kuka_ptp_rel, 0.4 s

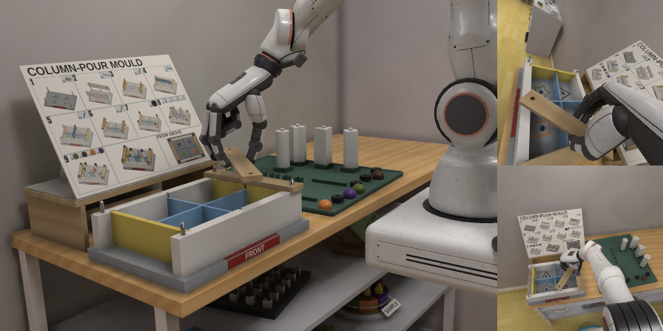R joints 3 0 126 35 46 -97, 526 93 165, 0 -2 -100, 65 76 -1, 34, tips 21 38 177, 34 94 178, 9 94 178, -15 60 80, -32 60 72. Torso joints 572. Base. Camera -218 1007 426, 60 -77 -23, -79 -61 -4

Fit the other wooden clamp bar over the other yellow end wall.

PTP_REL {A1 -10.74, A2 6.35, A3 -7.51, A4 -1.81, A5 2.93, A6 -1.55}
GRIP(19.9)
